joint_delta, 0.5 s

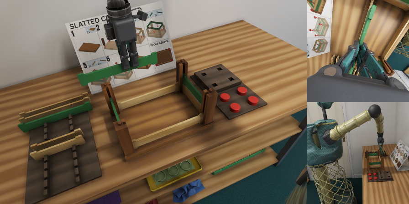R joints 121 24 43 108 111 53 -10, 704 -74 1015, 1 0 -100, -97 26 -1, 6. Torso joints 754. Base. Camera 213 162 1361, 60 -37 -71, -60 -79 -9

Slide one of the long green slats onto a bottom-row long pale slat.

R530572460560467496485494 B500500500
